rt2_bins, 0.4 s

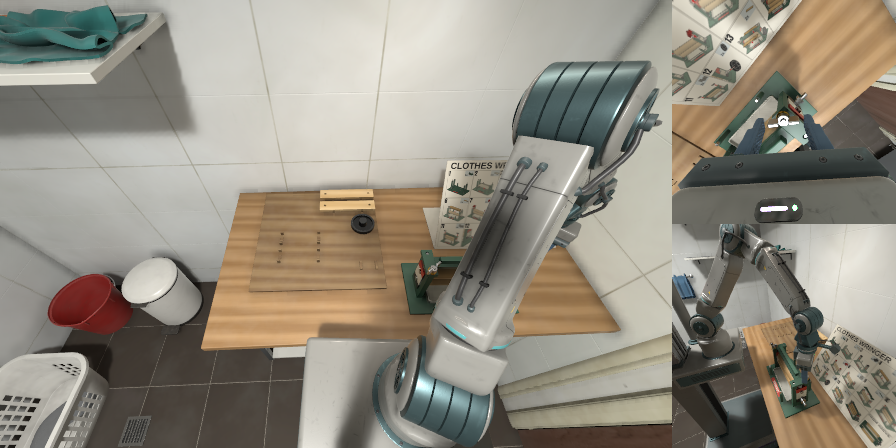R 405 -341 971, 0 -1 -100, -63 -77 1, 56. Base. Camera -1 152 1567, 62 1 -78, 2 -100 0

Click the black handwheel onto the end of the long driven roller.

0 152 151 149 113 125 115 167 128 128 128
